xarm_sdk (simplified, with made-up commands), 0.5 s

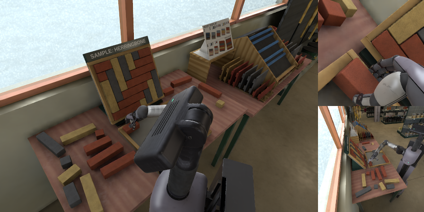R 413 -446 846, 1 2 -100, 88 -47 0, 43, tips 13 11 105, 18 67 105, 3 67 105, -11 67 102. Base. Camera 56 273 1720, 19 -73 -66, -95 -30 6
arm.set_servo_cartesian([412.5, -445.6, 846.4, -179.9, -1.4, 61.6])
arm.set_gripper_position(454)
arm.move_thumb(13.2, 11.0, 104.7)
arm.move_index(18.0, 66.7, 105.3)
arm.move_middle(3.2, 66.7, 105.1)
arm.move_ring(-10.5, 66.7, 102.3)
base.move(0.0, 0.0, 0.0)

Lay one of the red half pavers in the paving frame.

arm.set_servo_cartesian([412.1, -445.3, 846.9, -179.9, -1.4, 61.6])
arm.set_gripper_position(682)
arm.move_thumb(13.1, -2.5, 103.7)
arm.move_index(18.0, 80.7, 105.4)
arm.move_middle(3.1, 81.7, 105.1)
arm.move_ring(-10.5, 79.9, 102.4)
base.move(-0.2, -0.1, 0.0)
